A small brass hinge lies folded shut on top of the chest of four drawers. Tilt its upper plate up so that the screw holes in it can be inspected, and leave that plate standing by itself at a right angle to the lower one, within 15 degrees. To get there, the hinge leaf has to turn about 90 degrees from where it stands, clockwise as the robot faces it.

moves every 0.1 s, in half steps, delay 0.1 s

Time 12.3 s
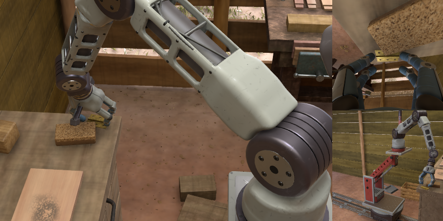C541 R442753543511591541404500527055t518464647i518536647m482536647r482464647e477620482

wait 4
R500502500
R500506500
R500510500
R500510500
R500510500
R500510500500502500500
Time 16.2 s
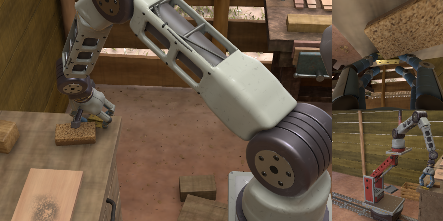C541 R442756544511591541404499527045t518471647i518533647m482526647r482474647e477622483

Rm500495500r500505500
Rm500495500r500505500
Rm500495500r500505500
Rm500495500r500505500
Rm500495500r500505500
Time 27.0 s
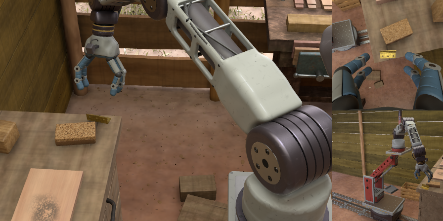C541 R445736554489591461404500527079t518452647i518547647m482548646r482452646e497636507

done
